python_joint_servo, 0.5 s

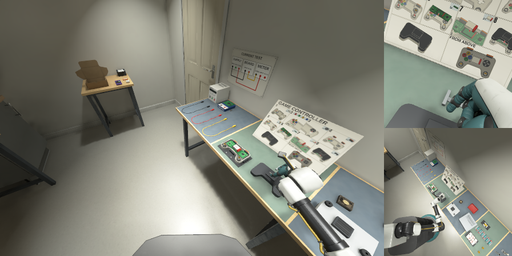R joints -12 44 110 11 -63 87, 434 -452 79, 33 21 -92, 54 -84 -1, 36, tips 15 12 124, 15 82 125, 7 44 74, -10 40 66, -21 40 59. Torso joints 381. Base. Camera 83 -7 691, 76 -1 -65, -1 -100 0
arm.servo_j([-0.201, 0.765, 1.926, 0.186, -1.097, 1.511])
arm.gripper.move(0.036)
arm.move_thumb(0.015, 0.012, 0.124)
arm.move_index(0.015, 0.082, 0.125)
arm.move_middle(0.007, 0.044, 0.074)
arm.move_ring(-0.010, 0.040, 0.066)
arm.move_little(-0.021, 0.040, 0.059)
torso.move(0.381)
base.move(0.000, 0.000, 0.000)

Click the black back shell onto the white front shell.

arm.servo_j([-0.259, 0.781, 1.892, 0.167, -1.008, 1.551])
arm.move_index(0.015, 0.083, 0.125)
